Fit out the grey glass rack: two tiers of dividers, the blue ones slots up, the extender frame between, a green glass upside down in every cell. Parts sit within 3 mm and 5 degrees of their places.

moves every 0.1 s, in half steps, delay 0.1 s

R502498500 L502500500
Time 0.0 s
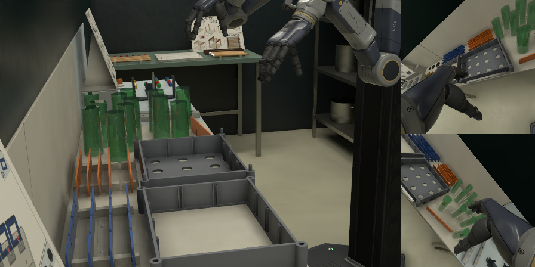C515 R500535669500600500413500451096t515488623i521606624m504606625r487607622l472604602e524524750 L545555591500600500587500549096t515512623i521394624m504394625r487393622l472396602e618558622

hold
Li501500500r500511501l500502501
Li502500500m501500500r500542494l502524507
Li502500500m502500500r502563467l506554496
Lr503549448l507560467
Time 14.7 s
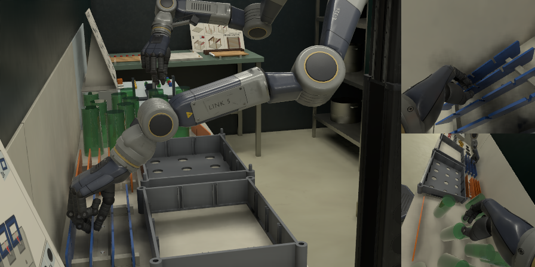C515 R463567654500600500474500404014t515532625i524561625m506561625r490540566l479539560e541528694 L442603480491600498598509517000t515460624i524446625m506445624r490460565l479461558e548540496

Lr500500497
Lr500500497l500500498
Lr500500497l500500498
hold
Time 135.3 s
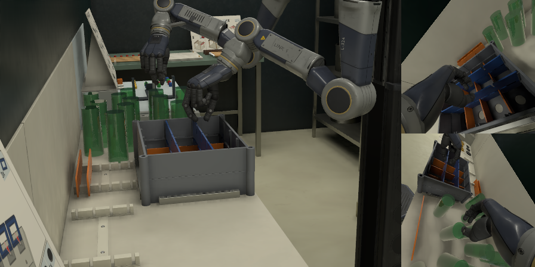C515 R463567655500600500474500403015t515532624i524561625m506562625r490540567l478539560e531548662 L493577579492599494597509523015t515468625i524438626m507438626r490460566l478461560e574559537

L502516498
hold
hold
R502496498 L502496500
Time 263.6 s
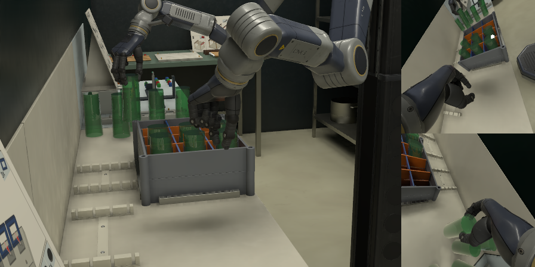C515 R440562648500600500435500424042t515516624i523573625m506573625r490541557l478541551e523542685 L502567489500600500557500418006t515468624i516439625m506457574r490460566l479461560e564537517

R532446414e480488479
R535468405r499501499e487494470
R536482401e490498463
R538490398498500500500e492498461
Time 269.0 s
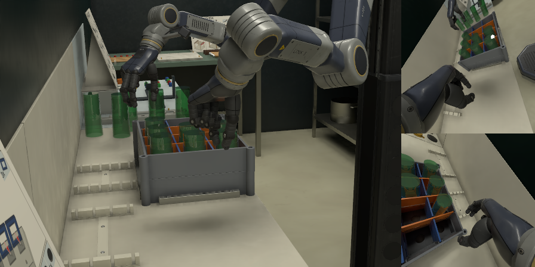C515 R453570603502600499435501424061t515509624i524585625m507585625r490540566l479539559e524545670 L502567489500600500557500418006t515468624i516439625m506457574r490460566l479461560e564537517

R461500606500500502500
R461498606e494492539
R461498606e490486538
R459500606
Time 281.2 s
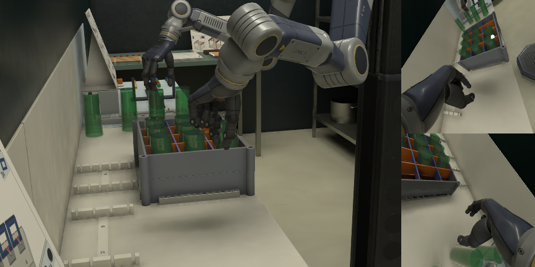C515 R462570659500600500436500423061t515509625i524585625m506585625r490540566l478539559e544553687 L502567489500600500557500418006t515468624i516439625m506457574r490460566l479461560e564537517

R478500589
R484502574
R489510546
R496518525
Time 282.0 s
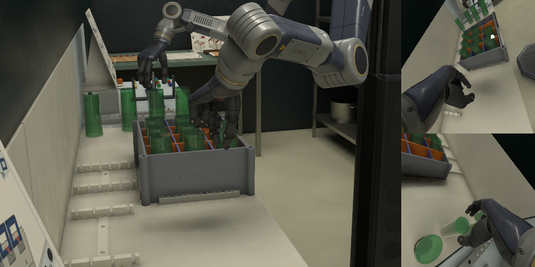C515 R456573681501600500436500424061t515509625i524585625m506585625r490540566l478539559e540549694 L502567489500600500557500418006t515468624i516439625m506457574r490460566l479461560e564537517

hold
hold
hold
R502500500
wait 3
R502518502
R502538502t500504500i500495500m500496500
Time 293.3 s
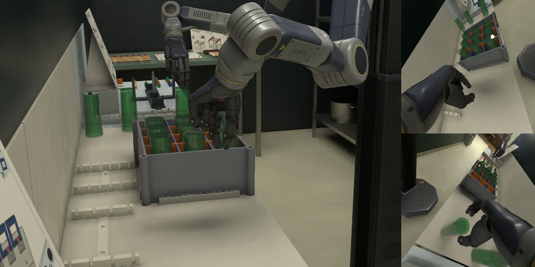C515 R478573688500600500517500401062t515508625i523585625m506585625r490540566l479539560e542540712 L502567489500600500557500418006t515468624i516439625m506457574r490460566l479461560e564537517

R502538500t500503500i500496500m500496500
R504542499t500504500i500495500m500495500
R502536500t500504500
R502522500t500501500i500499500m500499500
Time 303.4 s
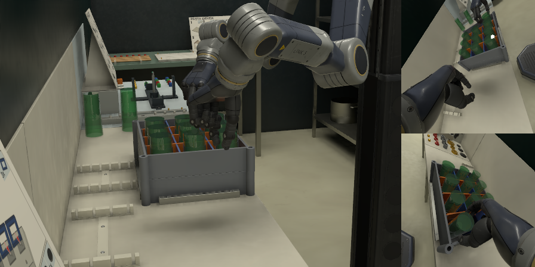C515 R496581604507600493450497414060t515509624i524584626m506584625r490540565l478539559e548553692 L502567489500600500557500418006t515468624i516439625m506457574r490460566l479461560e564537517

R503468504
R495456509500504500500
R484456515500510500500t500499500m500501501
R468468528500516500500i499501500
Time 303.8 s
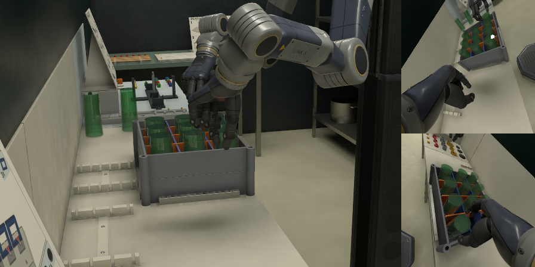C515 R495576605507600493449498414060t515509624i524584626m506584625r490540566l479539560e545552692 L503567489500600500557500418006t515468624i516439625m506457574r490460566l479461560e564537517

R450484543500526500500m500501500
R436494555502532502500i500501500
R429498558502536502500
R425500559502538502500e487490510
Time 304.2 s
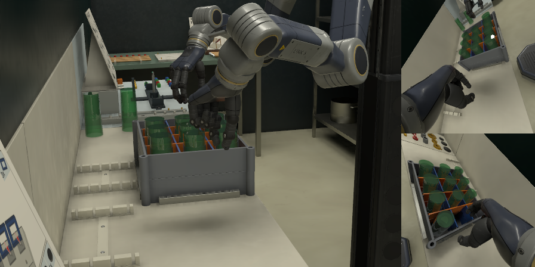C515 R485571613505600493434498425062t515509624i523585626m506585625r490540566l479539560e543550694 L502567489500600500557500418006t515468624i516439625m506457574r490460566l479461560e564537517

R425500561502538502500e484488511
R427498561502536502500e481490509
R427498559502536502500e479488506
R427498559502538502500e474486504
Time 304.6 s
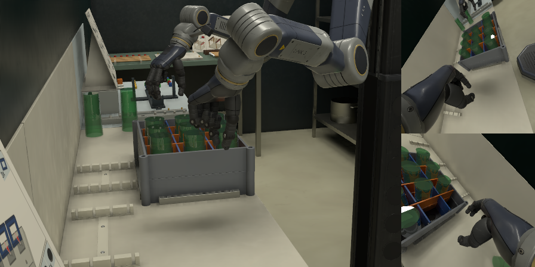C515 R468571626503600493416499446062t515509624i524585626m506585625r490540566l479539560e540548696 L502567489500600500557500418006t515468624i516439625m506457574r490460566l479461560e564537517

R427498559502538502500
R427500559502536502500
R427500559502536502500
R427498561502538502500
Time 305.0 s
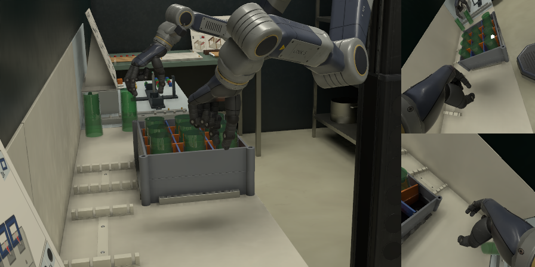C515 R452571638501600495404499471062t515509624i524585626m506586625r490540566l479539560e534545696 L502567489500600500557500418006t515468624i516439625m506457574r490460566l479461560e564537517

R427498559502538502500
R427498559504538499500
R427498559504538499500e450464494
R427498559502536502500e450460492
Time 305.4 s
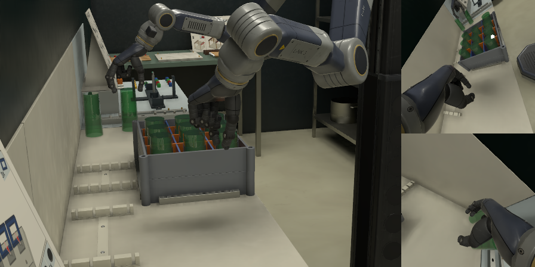C515 R435571651500600497400500500062t515509624i524585626m506586625r490540566l479539560e526540695 L502567489500600500557500418006t515468624i516439625m506457574r490460566l479461560e564537517

R425498559502536502500
R427500559502538500500
R427500559502538500500
R432498554502534502500
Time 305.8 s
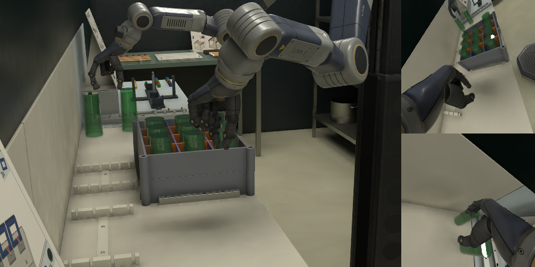C515 R418572664500600498404501528062t515509624i524585626m506586625r490540566l479539560e515531692 L502567489500600500557500418006t515468624i516439625m506457574r490460566l479461560e564537517

R439498547502530502500
R457506535502522500500
R477516520502512500500
R493516509502506502500
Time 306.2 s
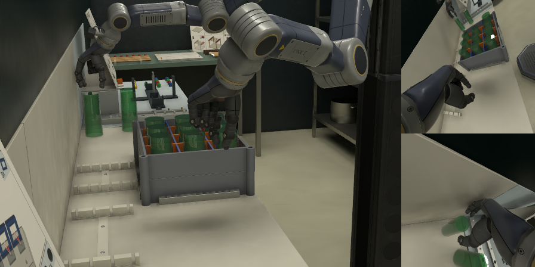C515 R405572674501600499412501548062t515509624i524585626m506586625r490540566l479539560e505520684 L502567489500600500557500418006t515468624i516439625m506457574r490460566l479461560e564537517

R499506504
hold
hold
R502504502i500502499
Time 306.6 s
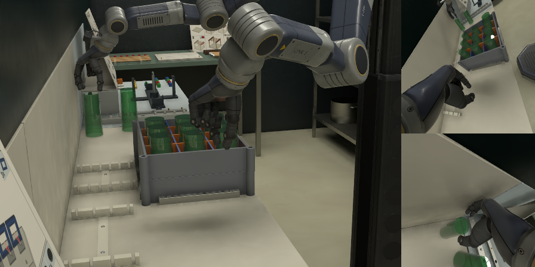C515 R404574675500600500414500551061t515509624i524584626m506586625r490540566l479539560e504519682 L503567489500600500557500418006t515468624i516439625m506457574r490460566l479461560e564537517

R502522502i500503499
R502540502t500505500i500498500m500496500
R502544500i501496500m500495500
R502538500m500495500
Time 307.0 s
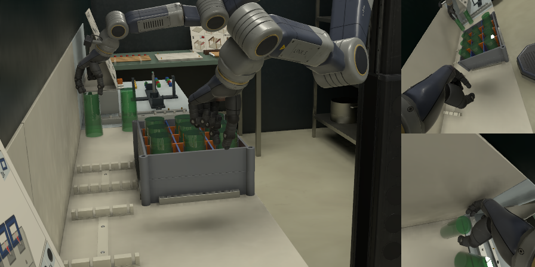C515 R404579675499600500414499551060t515509624i523584625m506585625r490540566l479539560e504520681 L503567489500600500557500418006t515468624i516439625m506457574r490460566l479461560e564537517

R502522500t500505500i500498500m500498500l500500499
Rt501512499i500495500m500495499r500500497l500500498
Rt499500500i501501500m500499500r499500500l500500501
Rt500497500i501500500m500497500r500500501l500500501
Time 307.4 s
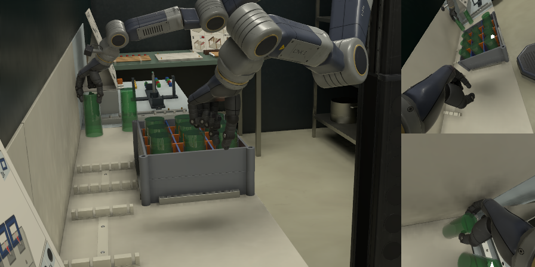C515 R404584675500600500414500551047t515517624i523578625m506579625r490540565l479539559e504520679 L502567489500600500557500418006t515468624i516439625m506457574r490460566l479461560e564537517

R504498501m500496500
hold
Rm500496500
Rm500496500
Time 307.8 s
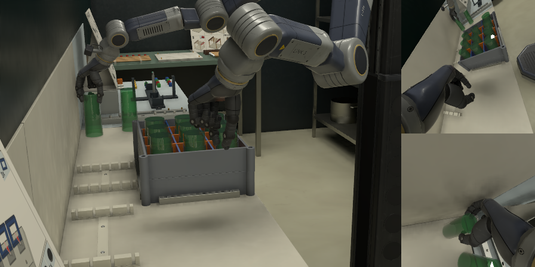C515 R404584675500600500414500551047t515514624i524578625m506574625r490540566l479539560e504520679 L502567489500600500557500418006t515468624i516439625m506457574r490460566l479461560e564537517

Rt500502500i500499500m500501500
Rt500510499i499496499m500498499r500500499l500500499
Rt501517498i499492499m500494498r500500497l501500497
Rt501520497i499491499m500490498
Rm500490497r500500497l501501497
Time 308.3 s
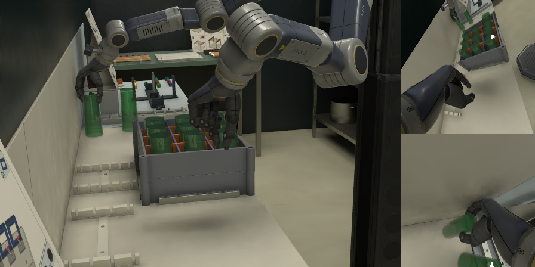C515 R404584675500600500414500550043t515517624i523575625m506574625r490540565l479539558e504520679 L502567489500600500557500418006t515468624i516439625m506457574r490460566l479461560e564537517

Rt501520496i499490498m500488497r500500497
Rr500500497l500500498
Rr500500497l500500498
Rt502520496i499491499r500500497l500500498
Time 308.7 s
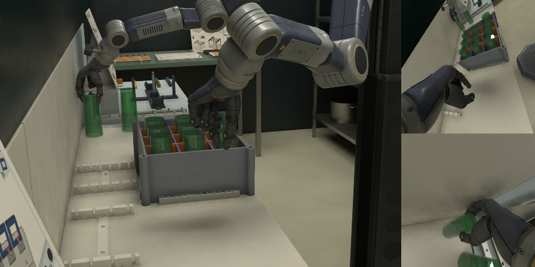C515 R404584675500600500414500550041t515517624i524574625m506573625r490540561l479540555e504520679 L502567489500600500557500418006t515468624i516439625m506457574r490460566l479461560e564537517

hold
Rr500501498l500501498
hold
hold
R504474499r499501499l500501499
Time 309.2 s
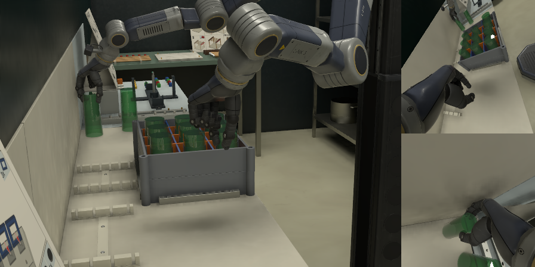C515 R404584675500600500414500550041t515517624i524574625m506573625r491541557l479541552e504520679 L502567489500600500557500418006t515468624i516439625m506457574r490460566l479461560e564537517

R506448499
R507420495498498500500
R514406488t501520496r500501499e498486527
R522400474500494500500e498486525
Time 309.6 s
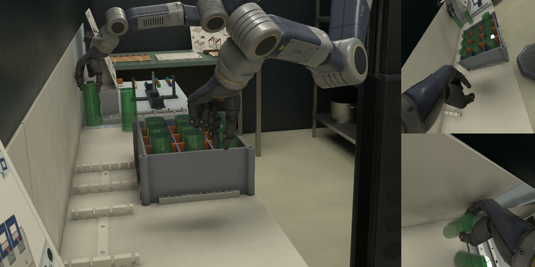C515 R404572674500600500413500550041t516517624i524574625m506573625r490542557l478542551e504520683 L502567489500600500557500418006t515468624i516439625m506457574r490460566l479461560e564537517

R532406460500492500500e499492516
R545422444500490500500e503502508
R554440432500486498500e504506501
R560460423500484498500e505512495
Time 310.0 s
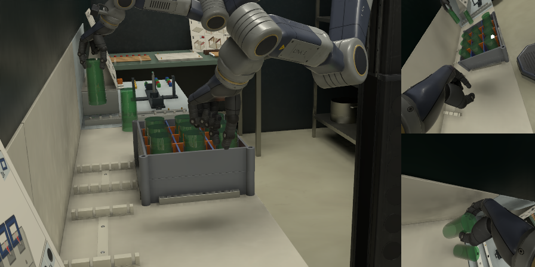C515 R412554664499600500410499544041t515517624i524574625m506573625r490542556l478542551e505520688 L502567489500600500557500418006t515468624i516439625m506457574r490460566l479461560e564537517

R564474419500484498500e507516491
R565488416500484498500e508520485
R565494414500482500500e507520481
R565498414500482500500e507518479
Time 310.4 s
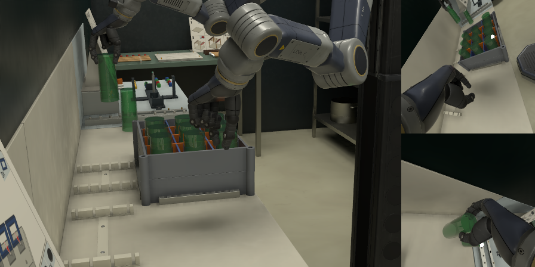C515 R425549646500600500406500533041t515517624i524574625m506573625r490542556l478542551e507524686 L502567489500600500557500418006t515468624i516439625m506457574r490460566l479461560e564537517

R565498414500484498500e504514475
R565500416500484498500e503512471
R565498416500482498500e501510469
R565498416498484500500e499506468
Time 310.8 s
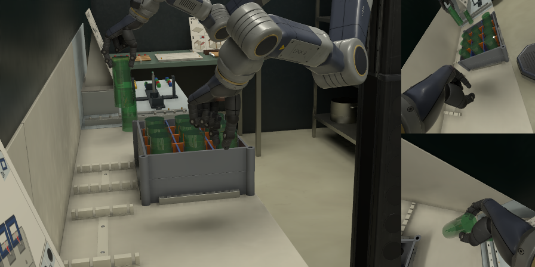C515 R439549627500600500402500521041t515517624i524574625m506573625r490542556l478542551e509528681 L502567489500600500557500418006t515468624i516439625m506457574r490460566l479461560e564537517

R565498416498484500500
R565498416500484498500
R564498419500484498500t500520496r500501500
R555498430500484500500
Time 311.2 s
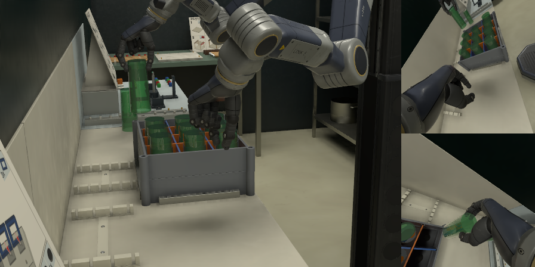C515 R452549608500600500400500509041t515517624i524574625m506573625r490542556l478542551e509529674 L502567489500600500557500418006t515468624i516439625m506457574r490460566l479461560e564537517

R545500444500488500500
R531510465500492500500e499498484
R518518485
R506512497
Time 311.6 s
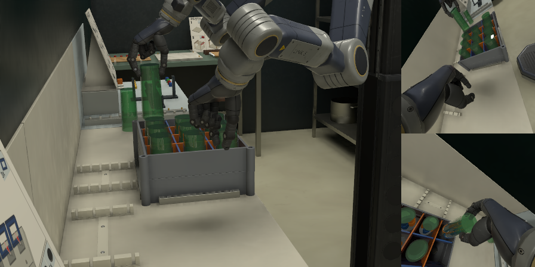C515 R461551597500600500400500501041t515517624i524574625m506573625r490543556l478542551e509529667 L503567489500600500557500418006t515468624i516439625m506457574r490460566l479461560e564537517

hold
hold
hold
R503502506496500503500
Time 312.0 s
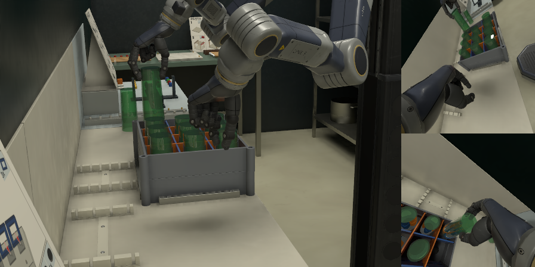C515 R461553596500600500400500501041t515517624i524574625m506573625r490543556l478542551e509530667 L502567489500600500557500418006t515468624i516439625m506457574r490460566l479461560e564537517

R503510508495500505500
R505528505
R503542504
R504556501
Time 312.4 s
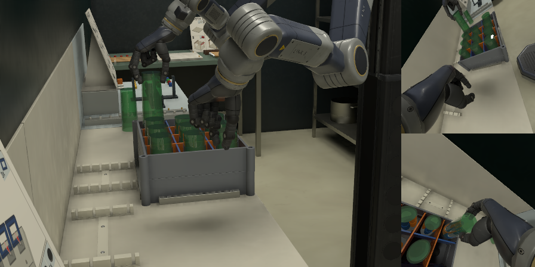C515 R461557597498600498400498501041t515517624i524574625m506573625r490543556l478542551e511533669 L503567489500600500557500418006t515468624i516439625m506457574r490460566l479461560e564537517

R504562499
R504566501
R501566504e518518509
R499558506e513512508
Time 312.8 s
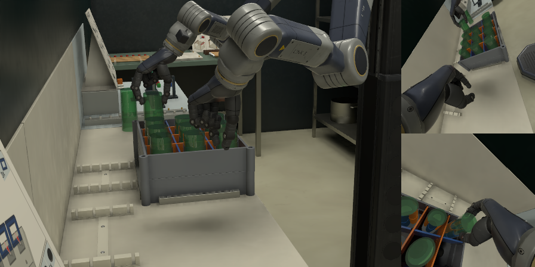C515 R461571597498600498400498501041t515517624i524574625m506573625r490543556l478542551e516538670 L502567489500600500557500418006t515468624i516439625m506457574r490460566l479461560e564537517

R499546506e511510504
R501532504
R500520502t501515498i500493499m500492498
Rt500505499i500498499m500497499
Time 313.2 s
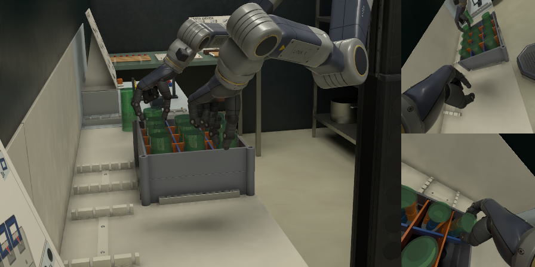C515 R461581597498600498400498501041t515517624i524574625m506573625r490543556l478542551e519540671 L502567489500600500557500418006t515468624i516439625m506457574r490460566l479461560e564537517

Rt500499500i500501500m500501500
Rt500498500i499502500m500502500
R503498504t500497500i500503500m500503500
Rt500496500i500504500m500504500
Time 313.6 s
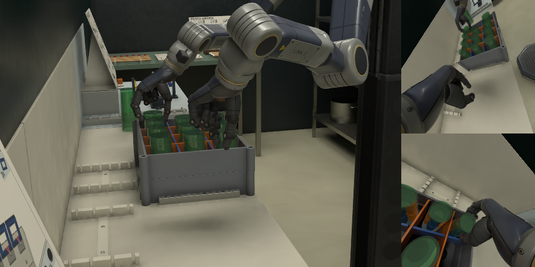C515 R461582597498600498400498501046t515515624i524576625m506575625r490543556l478542551e519541671 L502567489500600500557500418006t515468624i516439625m506457574r490460566l479461560e564537517

Rt500494500i500508500m500509500r500498503l500498504
Ri500506500r500499503l500499503
Rt500498500r500498506l501498506
Rr500500504l501499504
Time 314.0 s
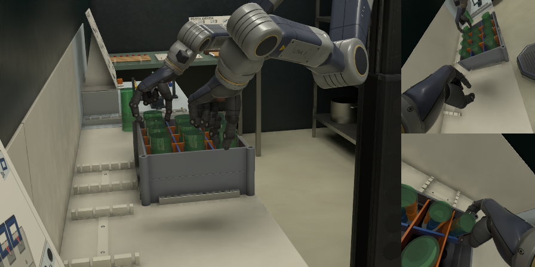C515 R461582597498600498400498501059t515509624i524584625m506584625r490542559l478540554e519541671 L502567489500600500557500418006t515468624i516439625m506457574r490460566l479461560e564537517

Rr500500504l501499504
Rr500500502l500500502
Rr500500502
Rl500500501
Rr500499501
Rr500499501
Rr500499501
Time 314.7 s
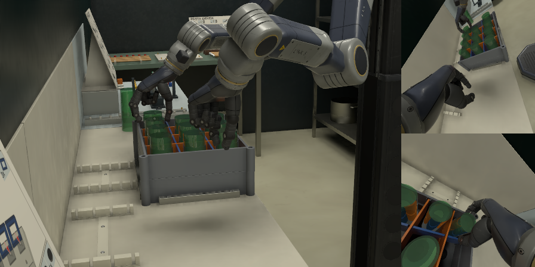C515 R461582597498600498400498501060t515509624i524584625m506584625r490540566l479539560e519541671 L502567489500600500557500418006t515468624i516439625m506457574r490460566l479461560e564537517

R501498504
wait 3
Rt500505500i500495500m500495500
hold
Rt500505500i500495500m500495500
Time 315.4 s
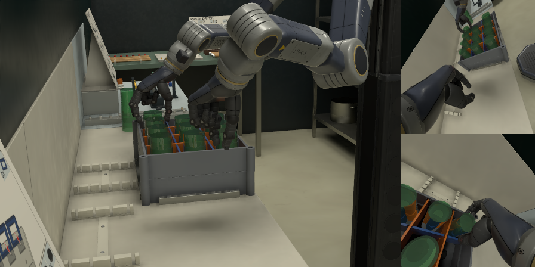C515 R461582597498600498400498501055t515512624i524581625m506582625r490540566l479539560e519541671 L502567489500600500557500418006t515468624i516439625m506457574r490460566l479461560e564537517

Rt500504500i500495500m500495500
Rt500504500i500495500m500495500
Rt500504500i500495500m500495500
Rt500499500i499500500m500495500
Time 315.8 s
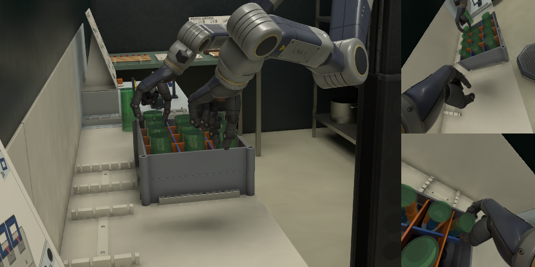C515 R461582597498600498400498501044t515516625i524576625m506575625r490540566l479539560e519541671 L502567489500600500557500418006t515468624i516439625m506457574r490460566l479461560e564537517

Ri500501500m500495500
Rt501502500i500499500m500499500
Rt501511499i500495500m500497499r500500499l500500499
Rt501519497i499491499m500494498r500500497l501500497
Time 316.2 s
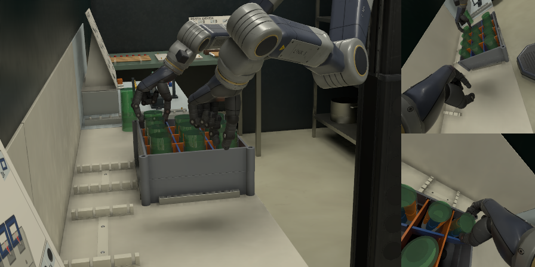C515 R461582597498600498400498501044t515516625i524576626m506573626r490540566l479539560e519541671 L502567489500600500557500418006t515468624i516439625m506457574r490460566l479461560e564537517

Rt501522496i499489498m500491497
Rt501520496r500500497l501501497
Rt502521496i499487498m500489497r500500497l501500497
Rr500500497l500500498
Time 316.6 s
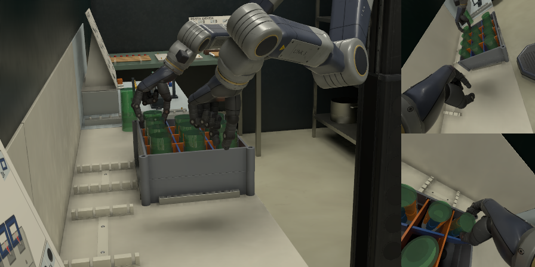C515 R461582597498600498400498501040t514518624i524575626m506572625r490540562l479539556e519541671 L503567489500600500557500418006t515468624i516439625m506457574r490460566l479461560e564537517

Rr500500497l500500498
hold
R500498502t502522495r500501497l500501498
R501494504
R501496504
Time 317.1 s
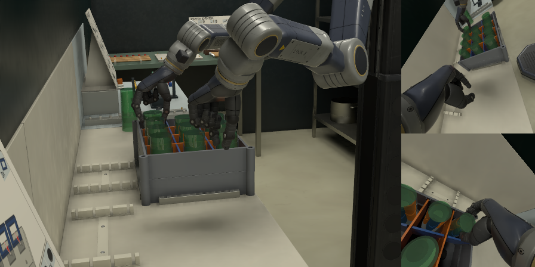C515 R461582597498600498400498501040t515518625i524574626m506571625r491540558l479540553e519541671 L502567489500600500557500418006t515468624i516439625m506457574r490460566l479461560e564537517

R501500506r499501499l500501499
Rt501511499i499494499m500495499r500501500
Rt500499500i500499500m500499500r500500501l500500501
R500500502t500499500i500502500m500501500r500499501l500499501
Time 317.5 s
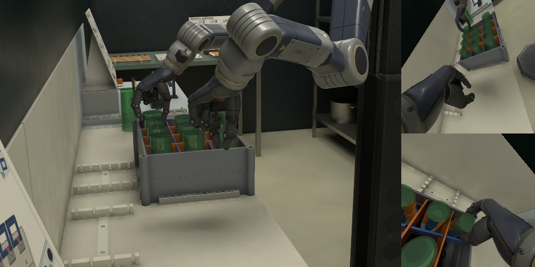C515 R460581598498600498400498501040t515518625i524574626m506572626r490541557l478541552e520541671 L503567489500600500557500418006t515468624i516439625m506457574r490460566l479461560e564537517

Rt500498500i500503500m500503500
Rt500497500i500504500m500504500
Rt500493500i500507500m500509500r500500502l501500501
Rt501492500i500508500m500510500r500499503l501499504
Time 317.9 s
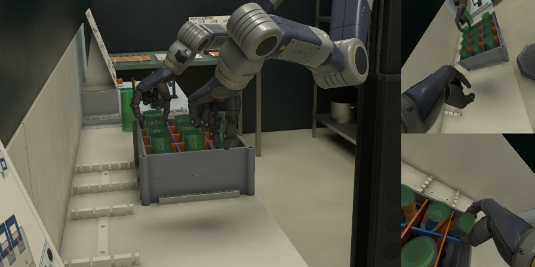C515 R460582598498600498400498501047t514514625i524577626m507575626r490540558l478540553e519541671 L503567489500600500557500418006t515468624i516439625m506457574r490460566l479461560e564537517

Rt501496499i500505499r500501504
Rt500500499r500500504
Rt500501500r500501503l500500502
R502498502i499500500r500500502
